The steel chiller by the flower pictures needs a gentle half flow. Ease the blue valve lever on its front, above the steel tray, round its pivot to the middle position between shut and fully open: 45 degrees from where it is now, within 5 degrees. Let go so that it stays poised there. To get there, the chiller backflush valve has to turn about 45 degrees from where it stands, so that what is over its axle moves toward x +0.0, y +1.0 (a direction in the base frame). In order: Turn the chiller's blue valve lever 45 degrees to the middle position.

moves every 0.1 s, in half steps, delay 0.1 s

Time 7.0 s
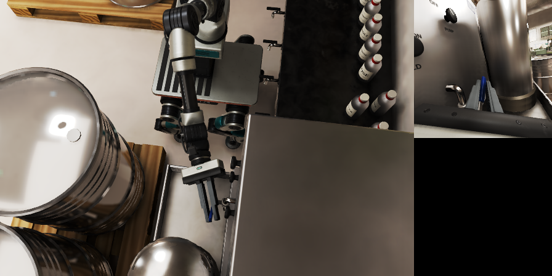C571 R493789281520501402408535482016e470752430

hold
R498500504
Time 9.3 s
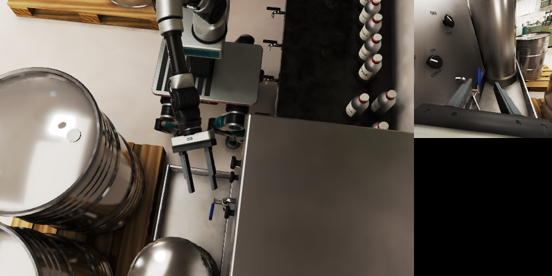C571 R485785304516538409407535498064e459738454

R481478548528500501500e463506519
R488486532522500501500e481504509
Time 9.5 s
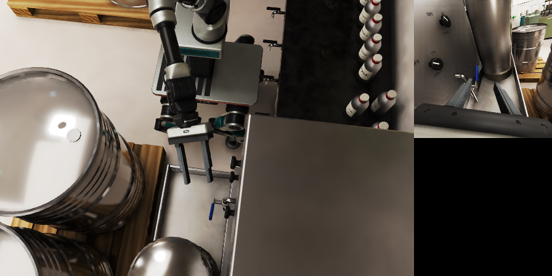C571 R482782310515548413406534503064e454738457

R495492517
hold
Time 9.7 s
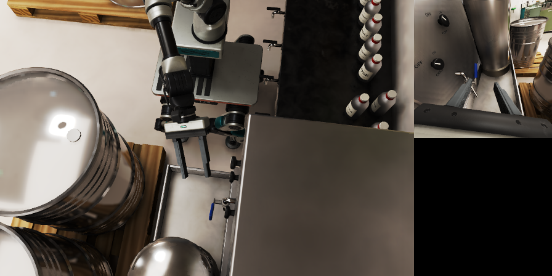C571 R481781313515554417406534505064e452739458

hold
hold
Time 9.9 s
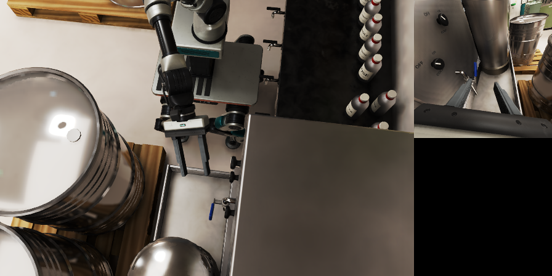C571 R480780314515556418406533506064e452739458

hold
hold
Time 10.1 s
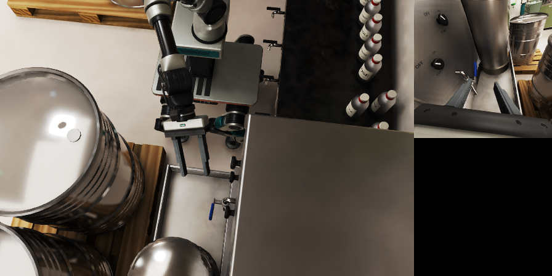C571 R480780314515556418406534506064e452739458

hold
hold
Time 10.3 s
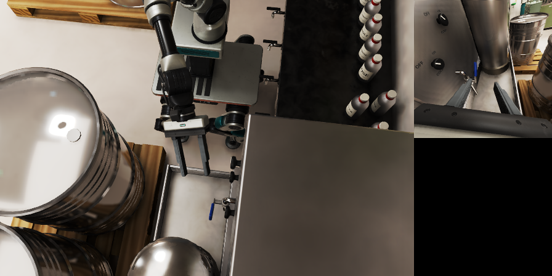C571 R480780314515556418406534506064e452739458

hold
hold
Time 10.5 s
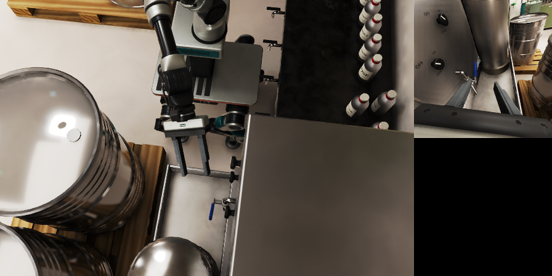C571 R481780314515556418406534506064e452739458

hold
